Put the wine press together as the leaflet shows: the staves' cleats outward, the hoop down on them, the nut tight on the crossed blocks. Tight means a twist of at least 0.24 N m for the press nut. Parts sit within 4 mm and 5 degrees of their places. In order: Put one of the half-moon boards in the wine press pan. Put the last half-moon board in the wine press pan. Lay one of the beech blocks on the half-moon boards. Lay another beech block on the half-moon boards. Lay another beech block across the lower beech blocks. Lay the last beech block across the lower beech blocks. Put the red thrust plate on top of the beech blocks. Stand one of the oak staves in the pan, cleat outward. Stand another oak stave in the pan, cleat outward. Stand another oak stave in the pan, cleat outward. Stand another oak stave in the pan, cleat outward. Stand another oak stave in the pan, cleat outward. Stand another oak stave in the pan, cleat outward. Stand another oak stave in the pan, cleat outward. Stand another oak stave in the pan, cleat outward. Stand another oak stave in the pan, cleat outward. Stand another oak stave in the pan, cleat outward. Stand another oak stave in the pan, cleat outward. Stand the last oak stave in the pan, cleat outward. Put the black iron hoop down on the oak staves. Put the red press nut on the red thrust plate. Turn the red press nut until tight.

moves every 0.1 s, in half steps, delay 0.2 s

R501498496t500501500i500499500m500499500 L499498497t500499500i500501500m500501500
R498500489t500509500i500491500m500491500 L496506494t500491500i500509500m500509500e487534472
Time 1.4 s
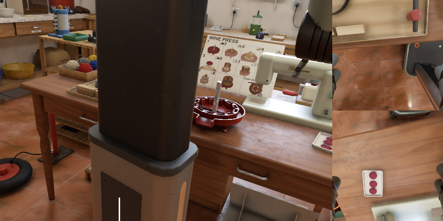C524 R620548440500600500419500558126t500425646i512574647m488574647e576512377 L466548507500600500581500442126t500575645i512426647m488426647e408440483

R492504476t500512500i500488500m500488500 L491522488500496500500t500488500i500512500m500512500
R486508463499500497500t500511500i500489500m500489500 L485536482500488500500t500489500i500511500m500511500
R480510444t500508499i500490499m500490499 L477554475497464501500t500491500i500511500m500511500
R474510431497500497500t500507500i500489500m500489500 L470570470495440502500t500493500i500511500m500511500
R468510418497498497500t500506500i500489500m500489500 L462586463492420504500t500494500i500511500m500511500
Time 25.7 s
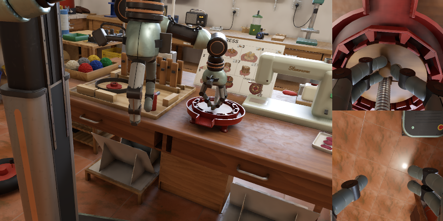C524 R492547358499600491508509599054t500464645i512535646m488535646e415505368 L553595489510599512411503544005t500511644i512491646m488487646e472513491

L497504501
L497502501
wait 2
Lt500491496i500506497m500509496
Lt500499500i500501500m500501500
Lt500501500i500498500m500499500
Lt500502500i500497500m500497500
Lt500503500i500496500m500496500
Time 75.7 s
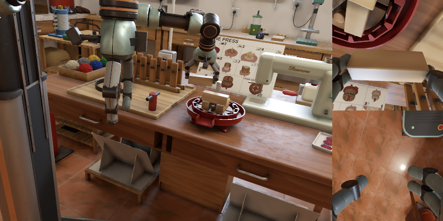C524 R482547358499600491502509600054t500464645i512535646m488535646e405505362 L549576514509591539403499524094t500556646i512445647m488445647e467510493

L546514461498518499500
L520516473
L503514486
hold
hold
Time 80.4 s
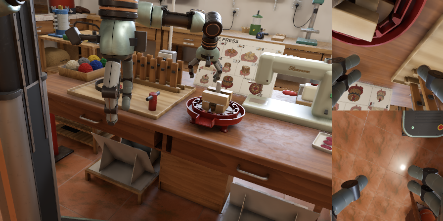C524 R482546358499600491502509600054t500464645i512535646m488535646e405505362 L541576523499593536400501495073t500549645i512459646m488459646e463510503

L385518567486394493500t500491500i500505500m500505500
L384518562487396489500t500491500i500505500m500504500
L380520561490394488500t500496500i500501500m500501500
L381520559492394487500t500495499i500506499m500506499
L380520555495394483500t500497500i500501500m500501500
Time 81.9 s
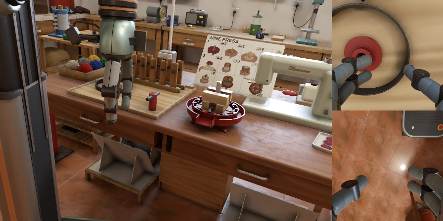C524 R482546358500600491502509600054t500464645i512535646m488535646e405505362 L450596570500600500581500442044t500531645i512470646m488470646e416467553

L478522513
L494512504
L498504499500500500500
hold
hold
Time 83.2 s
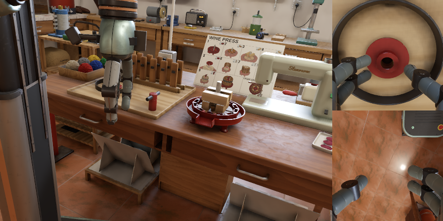C524 R482546358500600491502509600054t500464645i512535646m488535646e405505362 L444601574500600500581500442044t500531645i512470646m488470646e415473549

L498534493
L499528496
L501516498
hold
hold
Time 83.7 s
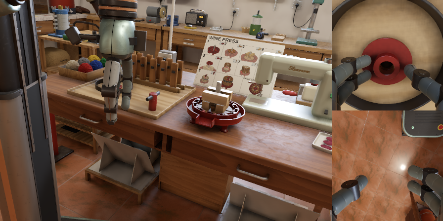C524 R482546358500600491502509600054t500464645i512535646m488535646e405505362 L444608573500600500579500439044t500531645i512470646m488470646e416481544

hold
Lt500495500i500505500m500505500
hold
Lt500495500
Lt500495500i500505500m500505500
Lt500495500i500505500m500505500
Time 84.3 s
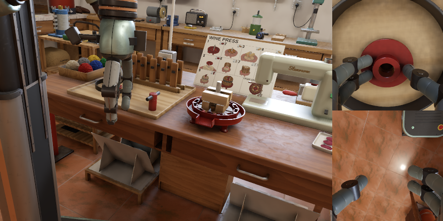C524 R482546358500600491502509600054t500464645i512535646m488535646e405505362 L444608573500600500579500439037t500527645i512474646m488474646e416481544

Lt500495500
Lt500499500i500501500m500501500
Lt500491497i500506498m500506498
Lt500483493i500513496m500512496
Lt500477490i500518494m500517494
L500488500
L500468500i500518494
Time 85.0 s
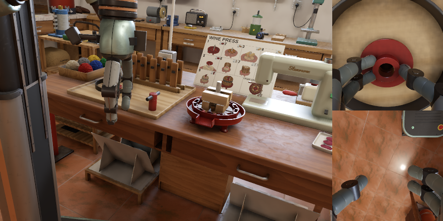C524 R482546358500600491502509600054t500464645i512535646m488535646e405505362 L444608573500600500579500439028t500522645i512477646m488478646e416481544

L506456494m500516495
L521456484t500479492
L546458468500502500500
L573456450500504500500
L593456438500506500500
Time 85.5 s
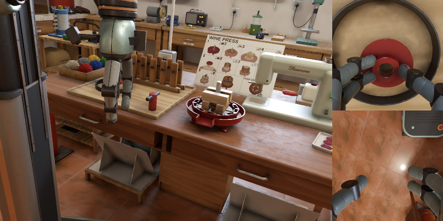C524 R482546358500600491502509600054t500464645i512535646m488535646e405505362 L449599570500600500579500439027t500522645i512477646m488478646e415471550

L603456433500510500500
L606454430500510500500
L606454430500510500500
L604454429500512500500
L607456428500512500500
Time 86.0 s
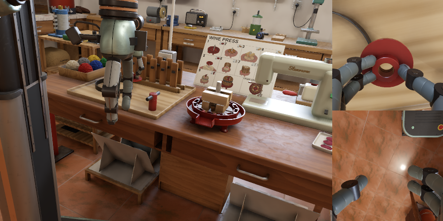C524 R482546358499600491502509600054t500464645i512535646m488535646e405505362 L475588552500600501574500432027t500522645i512477646m488478646e422471554

L607456426498512499500
L604456429498512499500
L605456427500512500500
L607456426500510500500
L607458428500510500500
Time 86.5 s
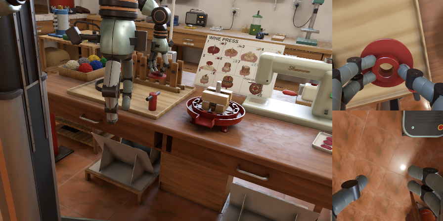C524 R482546358499600491502509600054t500464645i512535646m488535646e405505362 L504577533500600500566500425027t500522645i512477646m488478646e431488543

L605460427500512500500
L608460424501512498500
L607464428501510498500
L604468429500510500500
L602472430500508500500
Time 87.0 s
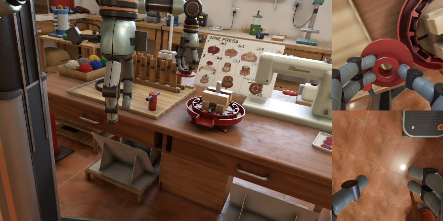C524 R482546358499600491502509600054t500464645i512535646m488535646e405505362 L533567514500600500558500418027t500522645i512477646m488478646e454506519

L593478438
L579486446
L558496462
L536504477
L517504487
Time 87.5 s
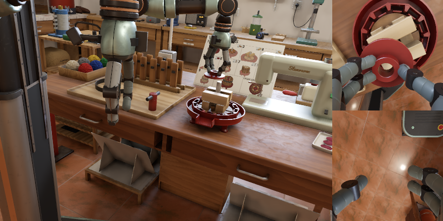C524 R482547357499600491502509600054t500464645i512535646m488535646e405505362 L556564498499600500555500416027t500522645i512477646m488478646e477506500

L504500495
hold
hold
hold
hold
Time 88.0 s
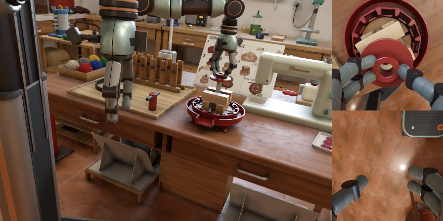C524 R482547358499600491502509600054t500464645i512535646m488535646e404505362 L559565497500600500555500416027t500522645i512477646m488478646e479506498

hold
L496496501
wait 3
L499498502503502499500
L499502502
L497506501
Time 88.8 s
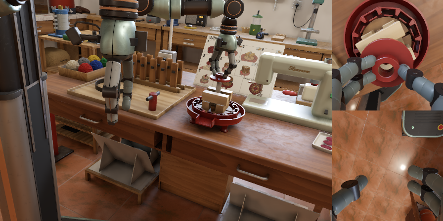C524 R482547358499600491502509600054t500464645i512535646m488535646e404505362 L558565497500600500555500416027t500522645i512477646m488478646e479506498

L497508501
L498508499
L498510499
L498516499
L498522499
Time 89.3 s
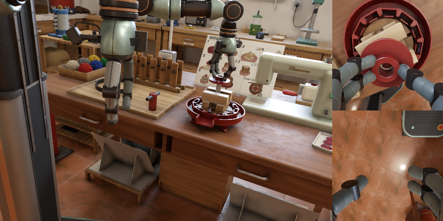C524 R482547358499600491502509600054t500464645i512535646m488535646e405505362 L559568497500600501554501416027t500522645i512477646m488478646e479506498

L498524499
L498524499
L498522499
L498520499
L498510499
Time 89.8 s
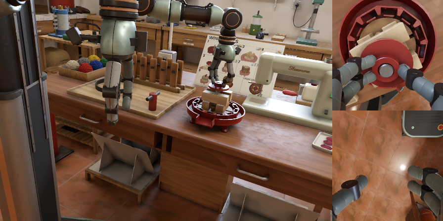C524 R482547358499600491502509600054t500464645i512535646m488535646e405505362 L559575497500600501554501416027t500522645i512477646m488478646e480505497

hold
hold
Lt500484495i500514496m500513496
L497492501t500495499i500505499m500504499
L497474501t500501500i500499500m500499500
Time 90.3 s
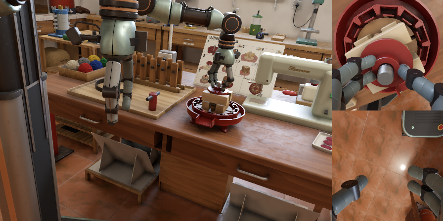C524 R482547358499600491502509600054t500464645i512535646m488535646e404505362 L559578497500600501554501416027t500522645i512477646m488478646e480505496

L495454502t500502500i500498500m500498500
L488440517500506500500t500503499i500497500m500497500
L477442541500514500500t500506500i500495500m500494500
L463458574500528500500
L451484601499540502500t500504500
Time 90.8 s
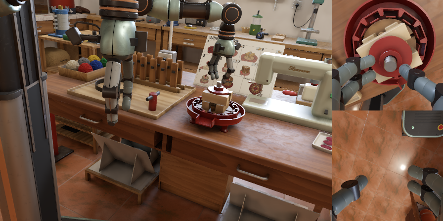C524 R482547357499600491502509600054t500464645i512535646m488535646e405505362 L557566501501600501550501413035t500526645i512474647m488475646e476506501

L445500618499548502500t500502500
L443508622499552502500m500499500
L443510618500552500500
L440510619500552500500
L442508615500552500500
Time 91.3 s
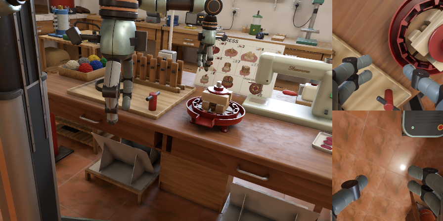C524 R482546358499600491502509600054t500464645i512535646m488535646e405505362 L543566532500600501509501400042t500530645i512471647m488471646e464500528

L439508616499552502500
L436506613499550502500
L434504606500546500500
L439504586500536500500
L448504566500522500500
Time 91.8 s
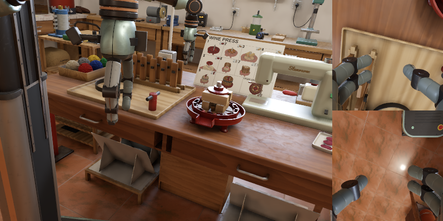C524 R482546358499600491502509600054t500464645i512535646m488535646e405505362 L527569562500600500463500407042t500530645i512471647m488471646e453486548

L461506543500510500500
L475508523
L486506510
hold
hold
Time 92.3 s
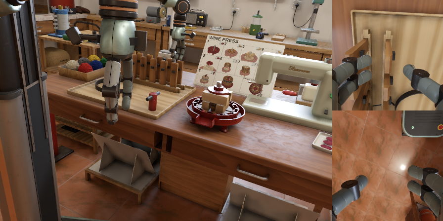C524 R482546358499600491502509600054t500464645i512535646m488535646e405505362 L518571574500600500454500411042t500530645i512471647m488471646e449480553

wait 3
L499496496
hold
L499498496
L499498497
hold
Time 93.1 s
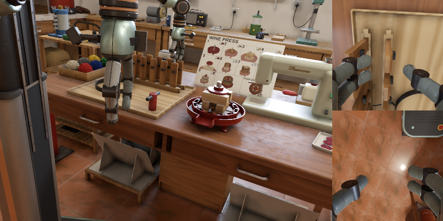C524 R482546358499600491502509600054t500464645i512535646m488535646e405505362 L519571573500600500454500411042t500530645i512471647m488471646e449480553

Lt500496500i500504500m500504500
L499504497i500505500m500505500
L497510497t500496500i500505500
L497512497t500496500i500505500m500505500
L496512499501500498500t500496500i500505500m500505500
L498514499t500496500i500505500
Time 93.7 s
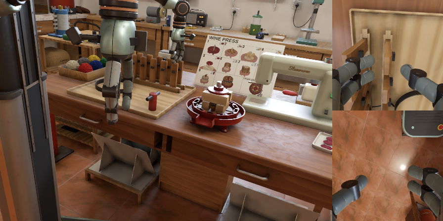C524 R482546358499600491502509600054t500464645i512535646m488535646e405505362 L518573573500600500454500411032t500525645i512476647m488476646e450481551

L496516499t500496500i500505500m500505500
L497518497t500496500i500505500m500505500
L499516497t500496500i500505500
L499512497t500496500i500505500m500505500
L498508499t500496500i500505500m500505500
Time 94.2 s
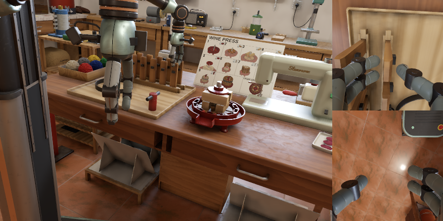C524 R482546358499600491502509600054t500464645i512535646m488535646e405505362 L518578573500600500454500411019t500519645i512483647m488483646e451485549

L498506499t500496500i500505500
L498506499t500496500i500505500m500505500
L499504497t500496500i500503500
L499502497t500497499i500503499m500502499
Lt500489495i500509496m500508496
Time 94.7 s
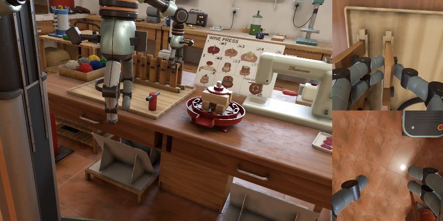C524 R482546358499600491502509600054t500464645i512535646m488535646e405505362 L518580573500600500454500411009t500515645i512489647m488488647e452486547

L498496499t500482491i500515493m500514494
L498480499t500482491i500515493m500514494
L498460499t500481491i500516493m500514494
L499452496t500480490i500517492m500515493
L504452489
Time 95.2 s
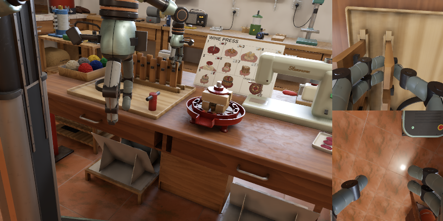C524 R482546358499600491502509600054t500464645i512535646m488535646e405505362 L518577573500600500454500411006t500513645i512490646m488489646e450484549

L520458469500498500500
L540464447500492500500
L563468425500476500500
L580470414500460500500
L588474410500448500500
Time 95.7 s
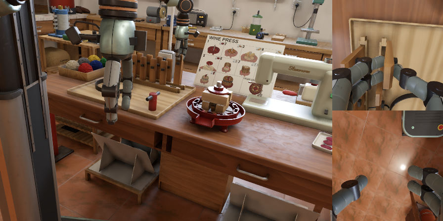C524 R482546358499600491502509600054t500464645i512535646m488535646e405505362 L526567563501600501462501408006t500513644i512490646m488489646e452483550

L589478413502440501500
L591480412503436499500
L592482414503436499500
L595484413502436501500
L592486416502438501500
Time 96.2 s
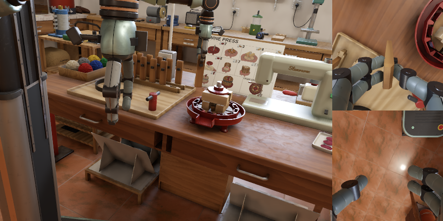C524 R482546358499600491502509600054t500464645i512535646m488535646e405505362 L551562540500600502516502401006t500513644i512490646m488489646e472497529

L591488414503438499500
L588490410503438499500
L581492406502436501500
L572494400502438501500
L552496391500444500500
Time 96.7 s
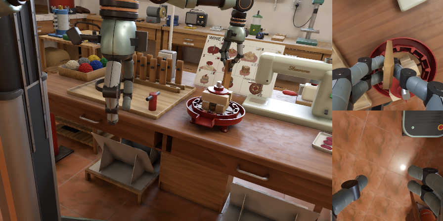C524 R482547358499600491502509600054t500464645i512535646m488535646e404505362 L575560516498600502568503426006t500513644i512490646m488489646e498492506

L524498392501454498500
L493502408501470498500
L471506432500486500500
L466510460500496500500
L473510480
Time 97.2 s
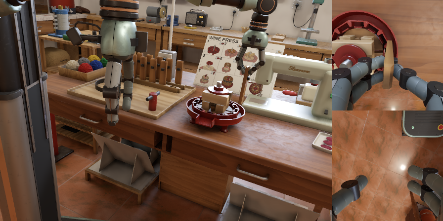C524 R482547357499600491502509600054t500464645i512535646m488535646e404505362 L580560491497600502589504454006t500513644i512490646m488489646e503491490

L486506493
hold
hold
L498498499
hold
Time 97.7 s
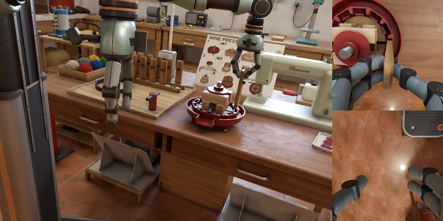C524 R482547358499600491502509600054t500464645i512535646m488535646e404505362 L576562488497600502589504454006t500513644i512490646m488489646e499494489

hold
L497498503
hold
hold
hold
L497500501501496498500
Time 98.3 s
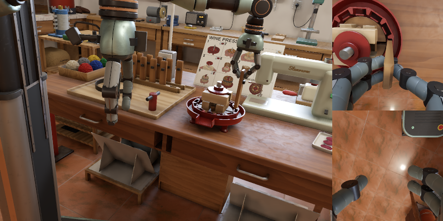C524 R482547358499600491502509600054t500464645i512535646m488535646e404505362 L576562488497600502589504454006t500513644i512490646m488489646e499494489

L497504501499494497500
L497508501
L497506501
L499506502
L500506500
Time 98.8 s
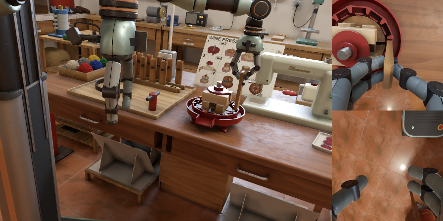C524 R482547358499600491502509600054t500464645i512535646m488535646e404505362 L576564488498600501590503457006t500513644i512490646m488489646e499494489

L498510499
L496512499
L498518499
L498524499
L497524501
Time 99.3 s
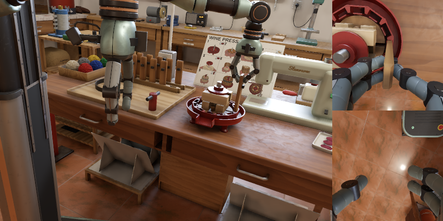C524 R482547358499600491502509600054t500464645i512535646m488535646e404505362 L576568488498600501590503457006t500513644i512490646m488489646e500493489

L497522501
L498512499
hold
L496500501
hold
